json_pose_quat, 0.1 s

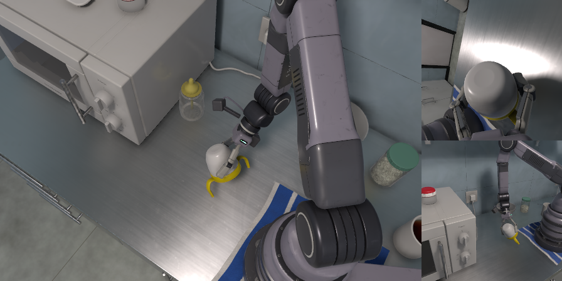R 205 175 86, -51 49 -71, 84 13 -52, 67. Camera -160 180 874, 47 2 -88, 10 -100 2
{"arm": {"position": [0.205, 0.175, 0.086], "rotation": [0.382, -0.661, -0.646, 0.012], "gripper": 0.067}}

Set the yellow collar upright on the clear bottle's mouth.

{"arm": {"position": [0.247, 0.194, 0.120], "rotation": [0.382, -0.646, -0.657, -0.069], "gripper": 0.061}}
